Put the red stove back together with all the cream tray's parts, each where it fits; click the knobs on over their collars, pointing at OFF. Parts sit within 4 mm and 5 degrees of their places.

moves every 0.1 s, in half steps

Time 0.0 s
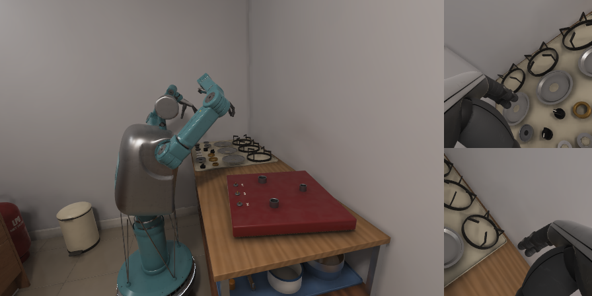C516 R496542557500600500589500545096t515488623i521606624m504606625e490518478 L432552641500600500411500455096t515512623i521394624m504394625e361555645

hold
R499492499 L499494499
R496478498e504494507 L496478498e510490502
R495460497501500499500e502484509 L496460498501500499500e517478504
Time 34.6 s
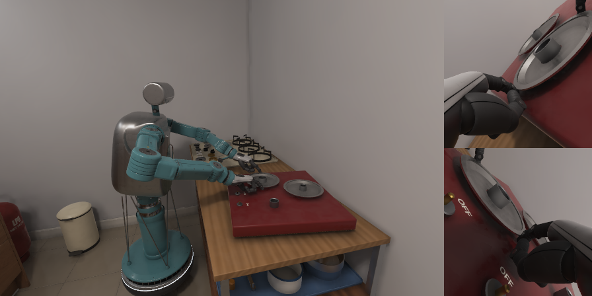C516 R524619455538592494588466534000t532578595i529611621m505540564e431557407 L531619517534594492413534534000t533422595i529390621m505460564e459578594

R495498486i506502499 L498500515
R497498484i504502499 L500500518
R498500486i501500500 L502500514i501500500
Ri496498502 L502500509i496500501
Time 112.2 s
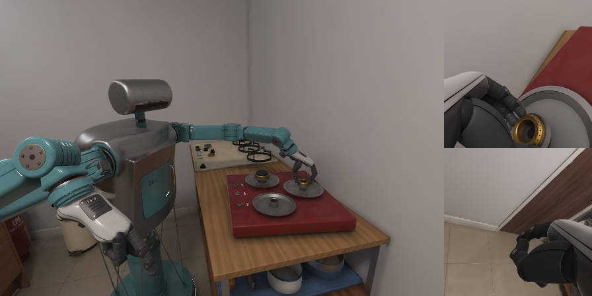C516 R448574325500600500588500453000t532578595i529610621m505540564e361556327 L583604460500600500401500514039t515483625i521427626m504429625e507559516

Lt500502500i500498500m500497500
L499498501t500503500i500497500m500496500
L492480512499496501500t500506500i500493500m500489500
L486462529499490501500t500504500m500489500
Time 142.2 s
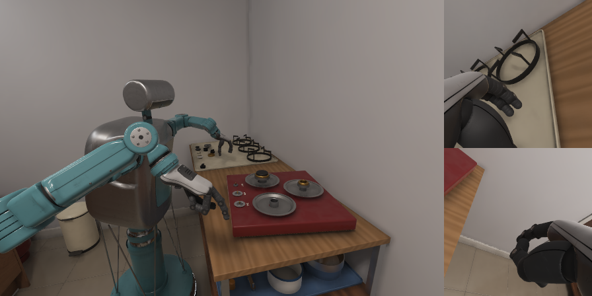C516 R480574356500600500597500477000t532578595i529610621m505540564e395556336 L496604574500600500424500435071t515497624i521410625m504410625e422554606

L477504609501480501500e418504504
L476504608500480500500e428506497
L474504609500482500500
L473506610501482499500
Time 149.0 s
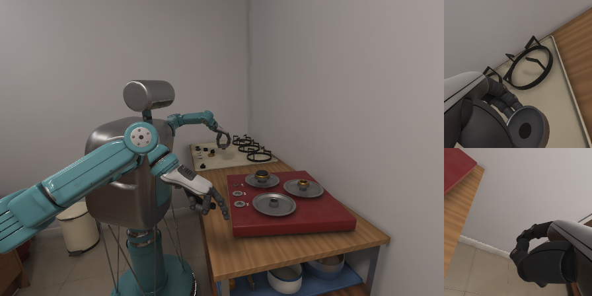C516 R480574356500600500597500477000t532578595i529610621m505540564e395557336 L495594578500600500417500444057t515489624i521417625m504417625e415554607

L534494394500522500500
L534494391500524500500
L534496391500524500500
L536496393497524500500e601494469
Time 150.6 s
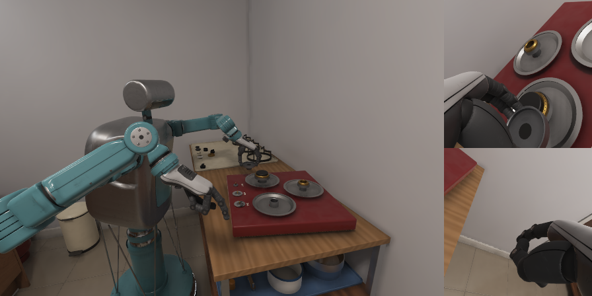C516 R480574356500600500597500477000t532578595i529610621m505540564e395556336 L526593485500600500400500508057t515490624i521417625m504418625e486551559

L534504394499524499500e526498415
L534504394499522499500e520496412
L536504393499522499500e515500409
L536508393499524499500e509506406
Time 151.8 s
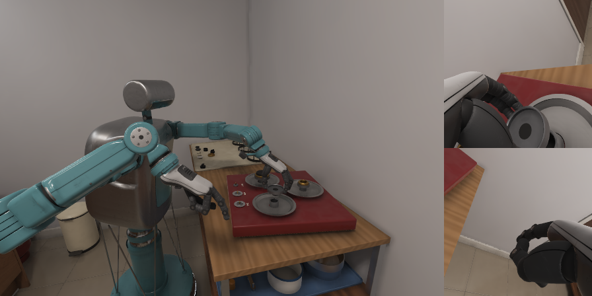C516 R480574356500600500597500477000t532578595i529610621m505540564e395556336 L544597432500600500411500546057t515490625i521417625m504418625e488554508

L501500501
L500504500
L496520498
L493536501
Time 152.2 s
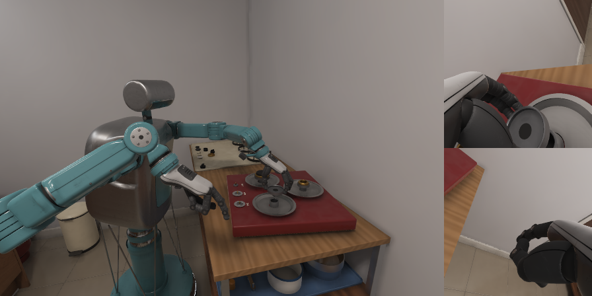C516 R480574356500600500597500477000t532578595i529610621m505540564e395556336 L544599432501600500411501546057t515490625i521417625m504418625e488555508

L494538500
L497530500
L499524499
L501520501
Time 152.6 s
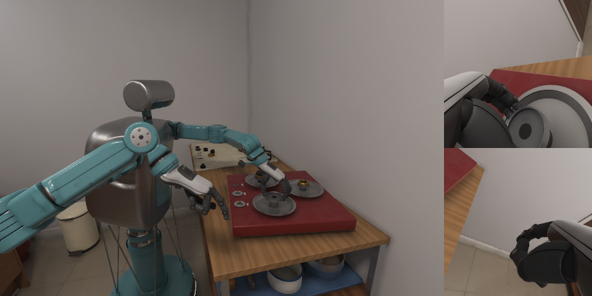C516 R480574356500600500597500477000t532578595i529610621m505540564e395556336 L543606431501600499411501546057t515490625i521417625m504418625e488559509

L501514501
hold
hold
hold
L500502500t500491500i500505500m500503500
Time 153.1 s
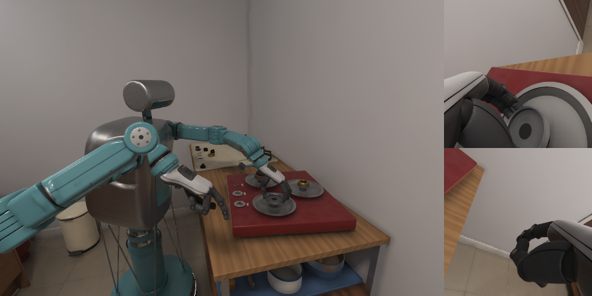C516 R480574356500600500597500477000t532578595i529610621m505540564e395556336 L543607432501600500411501546057t515490625i521417625m504418625e488560509

Lt500501500i500501500m500501500
L499502499i500499500m500499500
Lt500501500i500498500m500498500
Lt500501500i500498500m500497500
L499496501t500502500i500497500m500497500
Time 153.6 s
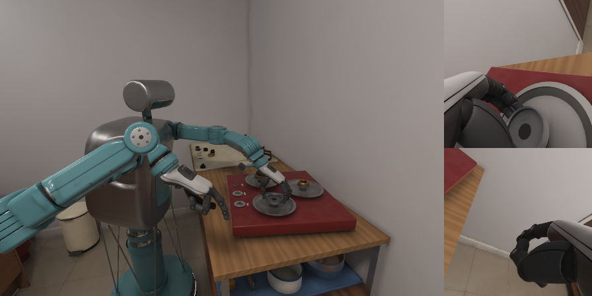C516 R480574356500600500597500477000t532578595i529610621m505540564e395556336 L543608432501600500411501546062t515492625i521415625m504415626e488560509

L500472508t500505500i500495500m500494500
L499448520500496500500
L494446551501490501500e514464552
L490456584501486501500t500501500
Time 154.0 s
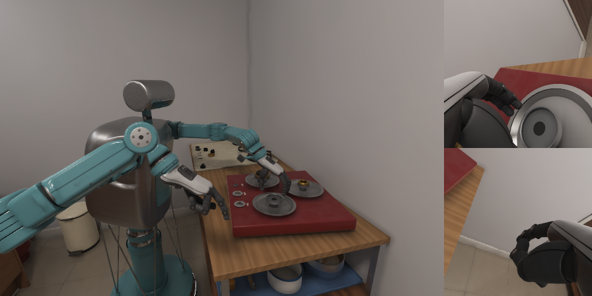C516 R480574356500600500597500477000t532578595i529610621m505540564e395556336 L542599437501600500410501543072t515497625i521410625m504410626e490555515

L487472606500482500500
L484484611500480500500
L481492611501480501500e499492600
L480496609501480501500e492492596
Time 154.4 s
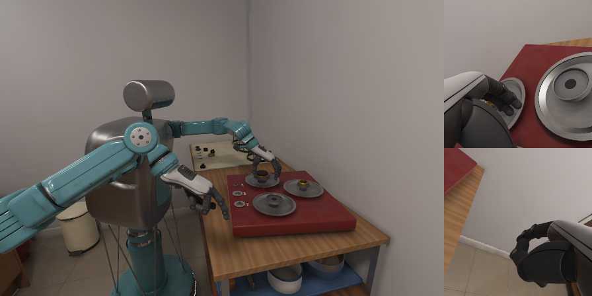C516 R480574356500600500597500477000t532578595i529610621m505540564e395556336 L539595460501600500405501530072t515497625i521410625m504410625e491553537

L480500609501480501500e486496593
L478504611501480501500e481502592
L478506611500480503500e474502591
L475506611500480503500
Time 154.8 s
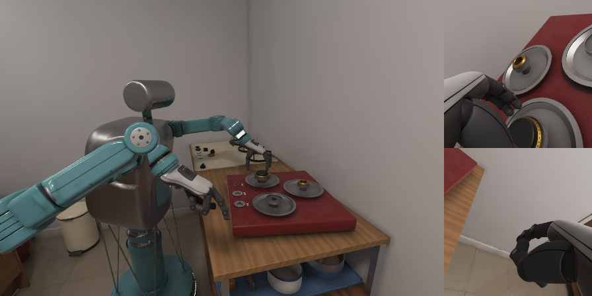C516 R480574356500600500597500477000t532578595i529610621m505540564e395557336 L534595483501600499401501516072t515497625i521410625m504410625e487553557

L473506610501480501500
L474508609501478501500
L473510608501478501500
L470512607501480501500e443500578
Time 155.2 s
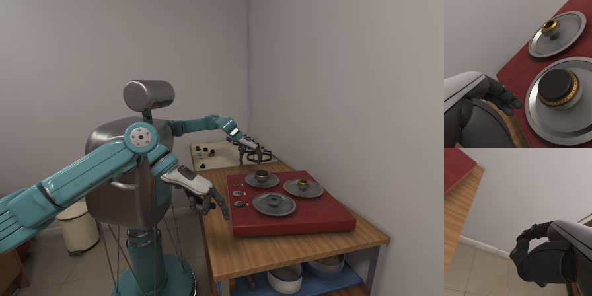C516 R480574356500600500597500477000t532578595i529610621m505540564e395556336 L528597506501600500400501500072t515497625i521410625m504410625e477554576

L469510606501480501500
L469510606501480501500
L467512604501480501500
L466512606501480501500
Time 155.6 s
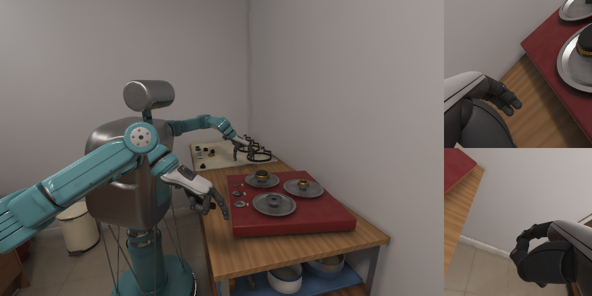C516 R480574356500600500597500477000t532578595i529610621m505540564e395557336 L521599529501600500401501485072t515497625i521410625m504410625e462555591

L464512604501480501500
L463514603500480500500
L462514604500480500500
L460514603501480501500
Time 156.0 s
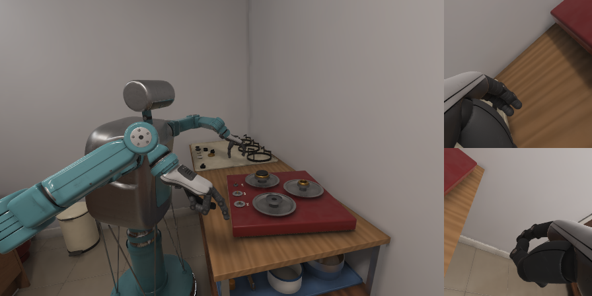C516 R480574356500600500597500477000t532578595i529610621m505540564e395557336 L513602552501600500404501471072t515497625i521410625m504410625e442556602

L459514601501480501500
L459514601500480500500
L456514601500480500500
L456516601500480500500
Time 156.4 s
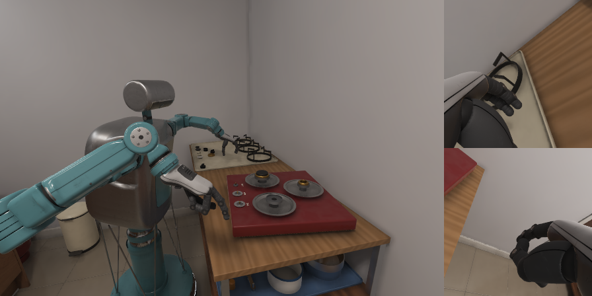C516 R480574356500600500597500477000t532578595i529610621m505540564e395557336 L503605573500600500410500457072t515497625i521410625m504410625e421554606

L455516599500480500500e412496501
L452516599501480501500e418500495
L452514599501480501500e425496492
L451516598500480500500e433492488
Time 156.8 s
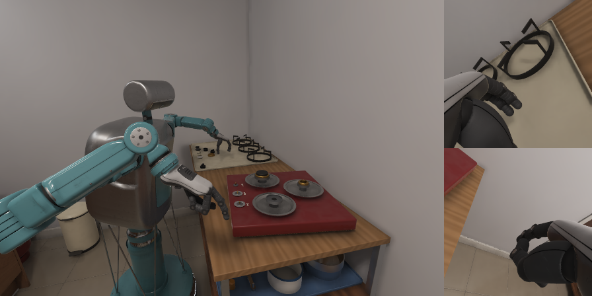C516 R480574356500600500597500477000t532578595i529610621m505540564e395557336 L493609595500600500417500444072t515497625i521410625m504410625e403553605

L449516596500480500500e437492487
L448516598500480500500e444494486
L447516596500480500500e451496485
L447516596501480499500e457496485
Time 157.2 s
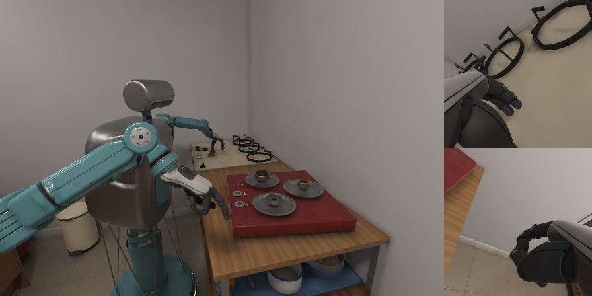C516 R480574356500600500597500477000t532578595i529610621m505540564e395556336 L481612616500600500426500432072t515497625i521410625m504410625e391551602

L447518593503482500500e464496487
L447516588501482501500e471496488
L456512571500484500500
L469508552500488500500
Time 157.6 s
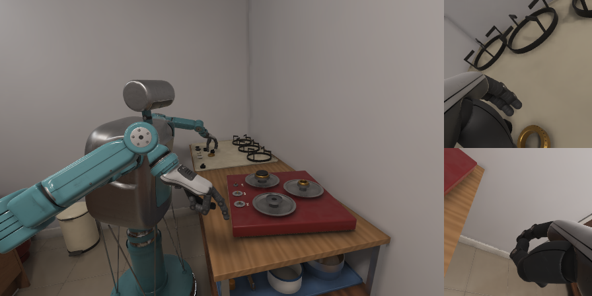C516 R480574356500600500597500477000t532578595i529610621m505540564e395556336 L470615634500600500436500423072t515497625i521410625m504410625e385551600

L481504527
L494502508
hold
hold
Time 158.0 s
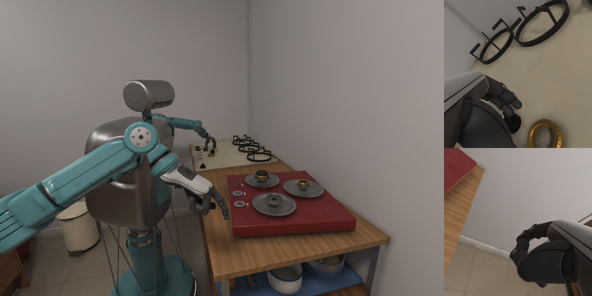C516 R480574356500600500597500477000t532578595i529610621m505540564e395556336 L468616637500600500438500422072t515497625i521410625m504410625e384550599

hold
L500518500t501498500i500503500m500503500
L500536500t501499500i500501500m500501500
L500540500t501493500i500505500m500502499
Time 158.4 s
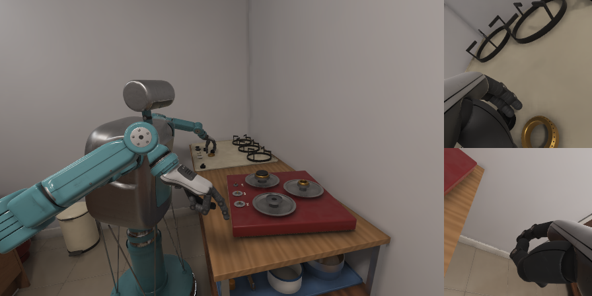C516 R480574356500600500597500477000t532578595i529610621m505540564e395556336 L468621637500600500437500422069t515496625i521412625m504411625e385551600

L500534500t500497500i500502500m500502500
L501530499t500495500i500504500m500503500
L501524499t499500500i500499500m500501500
L500514500t500501500i500499500
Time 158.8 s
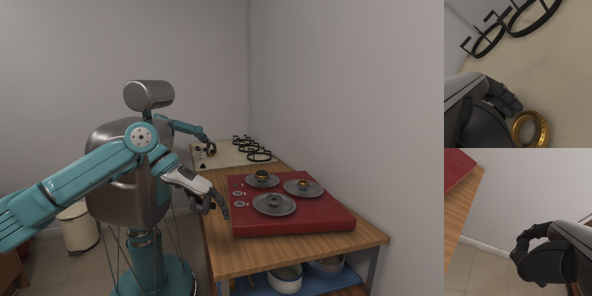C516 R480574356500600500597500477000t532578595i529610621m505540564e395556336 L468627637500600500438500422063t515492625i521414625m504413625e387552601

hold
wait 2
Lt500496500i500505500m500505500
hold
Lt500496500i500505500m500505500
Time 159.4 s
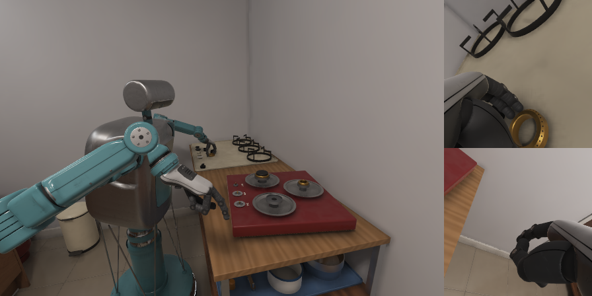C516 R480574356500600500597500477000t532578595i529610621m505540564e395556336 L468627637500600500438500422058t515490625i521417625m504417625e387552601

Lt500496500i500505500m500505500
Lt500496500i500505500m500505500
Lt500496500i500500499m500505500
Lt500501500i500499500m500505500
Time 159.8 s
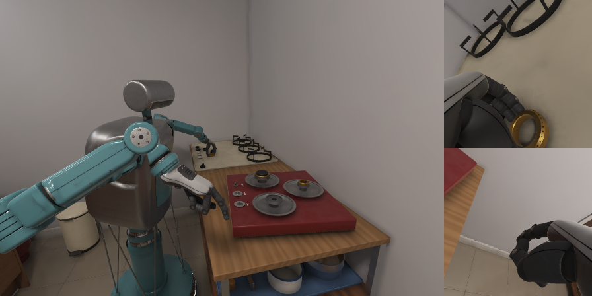C516 R480574356500600500597500477000t532578595i529610621m505540564e395556336 L468627637500600500438500422052t515488625i521420625m504422625e387552601

Lt500496500i500504500m500501500
Lt500490499i500508500m500502499
L500500500t501484498i500510499m500503499
L503484497
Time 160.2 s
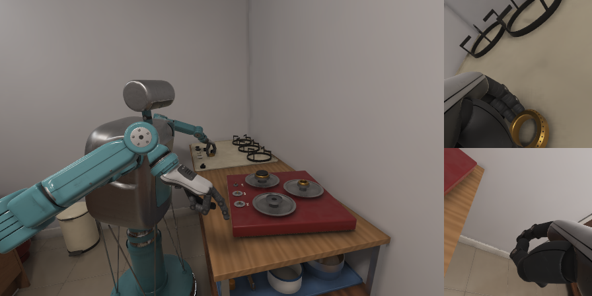C516 R480574356500600500597500477000t532578595i529610621m505540564e395556336 L468627637500600500438500422050t515487625i521421625m504422625e387552601

L505456493t501484498i499511499m501506499e488498495
L516436475500506500500
L533430447500512500500
L545438425500516500500
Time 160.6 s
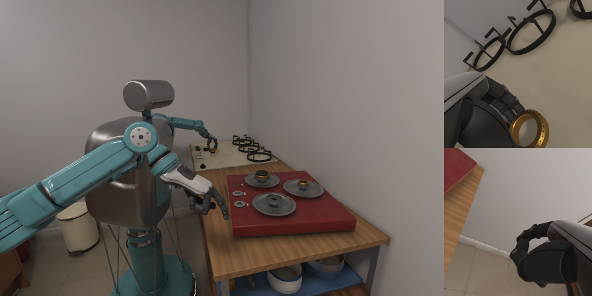C516 R480574356500600500597500477000t532578595i529610621m505540564e395556336 L473613629500600500433500426049t515486625i521421626m504423625e385550600

L553450415500518500500
L553460409500518500500e532504512
L553468407499518501500e540508515
L552472405499520501500e552508516
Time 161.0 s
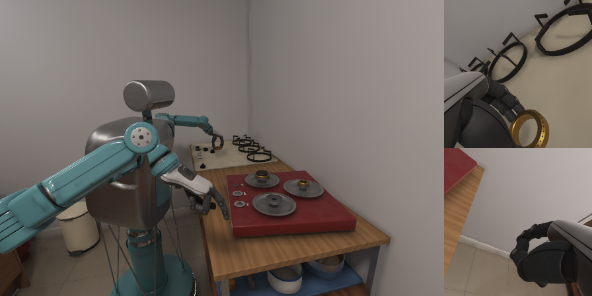C516 R480574356500600500597500477000t532578595i529610621m505540564e395557336 L485605610500600500424500435049t515486625i521421626m504423625e392551603

L552474405500520500500
L551476404500520500500
L551480401500520500500
L549482399499520499500
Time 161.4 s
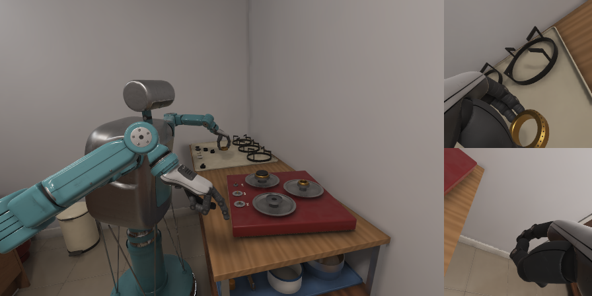C516 R480574356500600500597500477000t532578595i529610621m505540564e395556336 L496601589500600501415500448049t515487625i521421626m504423625e406552606

L548482401499520499500
L547484399499520501500
L545486398499520501500
L545488398500520500500
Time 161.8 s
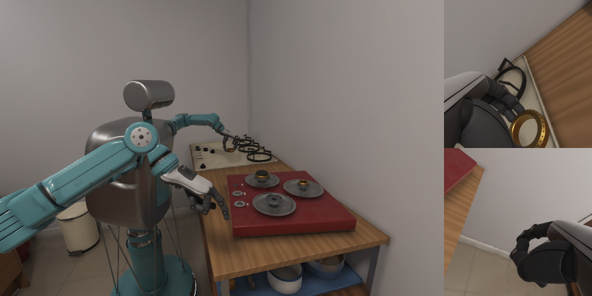C516 R480574356500600500597500477000t532578595i529610621m505540564e395556336 L506597567500600500408500461049t515486625i521421626m504423625e425553606

L542488398500520500500
L542488398499520499500e600502467
L541490396499522499500e594498464
L538490396500522500500
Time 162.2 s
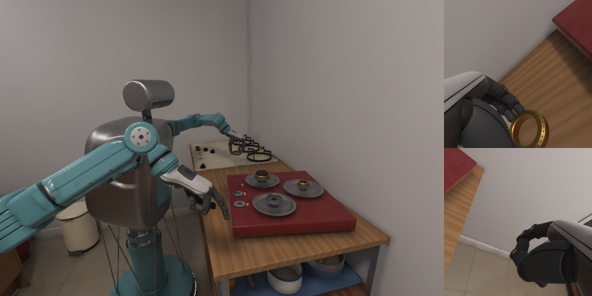C516 R480574356500600500597500477000t532578595i529610621m505540564e395556336 L515595545500600500403500475049t515487625i521421626m504423625e447554600

L537492394500520500500
L537490394499520499500
L534494394499520499500
L533496393500520500500e575496430
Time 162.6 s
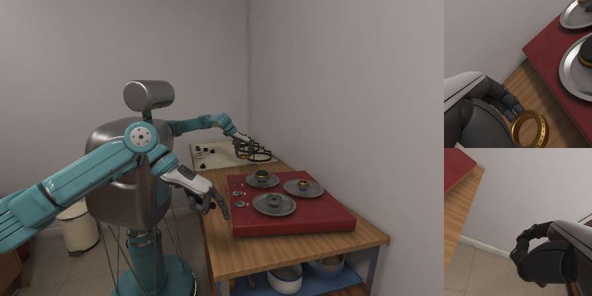C516 R480574356500600500597500477000t532578595i529610621m505540564e395557336 L524594522500600500400500490049t515486625i521421626m504423625e466555588

L533496393500522500500e568494426
L530494393499522499500e561496424
L529496391499520499500e555498421
L529498391499520499500e550498418
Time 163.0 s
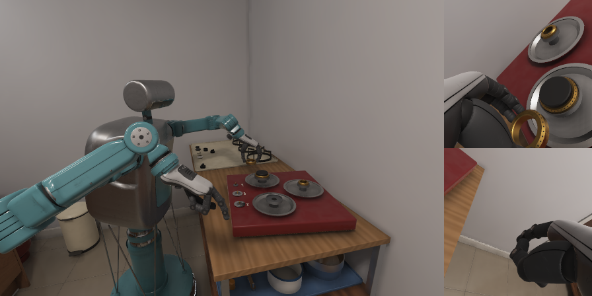C516 R480574356500600500597500477000t532578595i529610621m505540564e395556336 L530593499500600500400500506049t515486625i521421626m504423625e480554571

L527498392499520499500e543498416
L524500392499520499500e538498410
L524500392499520499500e530498411
L523500391499520499500e525500408
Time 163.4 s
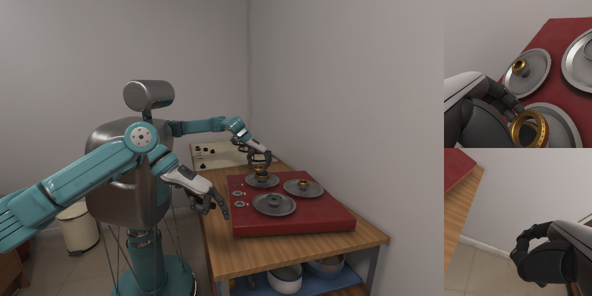C516 R480574356500600500597500477000t532578595i529610621m505540564e395556336 L536593475500600500402500520049t515486625i521421626m504423625e489554552

L522502389499520499500e518500406
L520504391499520499500e512500403
L519506392499520499500e505502401
L519508392499520499500e498502399
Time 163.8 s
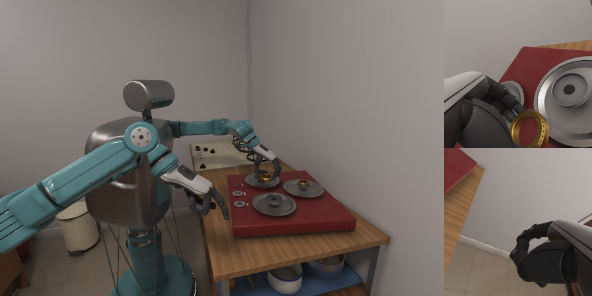C516 R480574356500600500597500477000t532578595i529610621m505540564e395556336 L541594451500600500406500535049t515486625i521421626m504423625e492554531

L516508392499520499500e490500396
L512510406499518499500e487492404
L510508427499514499500e484488423
L508504455499508499500
